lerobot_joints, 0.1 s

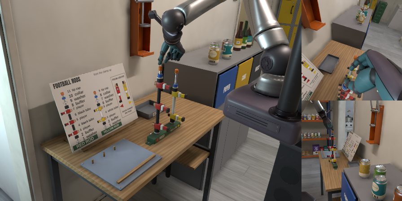R joints 15 41 78 113 102 -96 -5, 450 169 364, 43 10 -90, 21 -98 0, 14, tips 15 27 124, 15 67 125, 6 43 74, -10 40 66, -22 38 59. Torso joints 721. Base. Camera -320 894 652, 69 -60 -41, -64 -77 4
{"j1.pos": 14.7, "j2.pos": 41.4, "j3.pos": 78.3, "j4.pos": 113.4, "j5.pos": 102.1, "j6.pos": -96.1, "j7.pos": -4.8, "grip.pos": 14, "thumb_x.pos": 15.3, "thumb_y.pos": 26.6, "thumb_z.pos": 123.9, "index_x.pos": 15.3, "index_y.pos": 67.3, "index_z.pos": 125.4, "middle_x.pos": 6.3, "middle_y.pos": 43.2, "middle_z.pos": 74.1, "ring_x.pos": -10.3, "ring_y.pos": 40.4, "ring_z.pos": 66.0, "little_x.pos": -21.6, "little_y.pos": 38.2, "little_z.pos": 58.5, "t1.pos": 721.5, "forward.pos": 0.0, "left.pos": 0.0, "turn_left.pos": 0.0}

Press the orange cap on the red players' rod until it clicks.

{"j1.pos": 15.6, "j2.pos": 41.8, "j3.pos": 77.9, "j4.pos": 114.7, "j5.pos": 101.2, "j6.pos": -95.2, "j7.pos": -4.2, "grip.pos": 15, "thumb_x.pos": 15.4, "thumb_y.pos": 26.5, "thumb_z.pos": 123.9, "index_x.pos": 15.5, "index_y.pos": 66.9, "index_z.pos": 124.7, "middle_x.pos": 6.6, "middle_y.pos": 43.5, "middle_z.pos": 73.8, "ring_x.pos": -10.4, "ring_y.pos": 40.2, "ring_z.pos": 66.0, "little_x.pos": -20.6, "little_y.pos": 39.3, "little_z.pos": 59.3, "t1.pos": 721.4, "forward.pos": 0.0, "left.pos": -0.1, "turn_left.pos": 0.0}
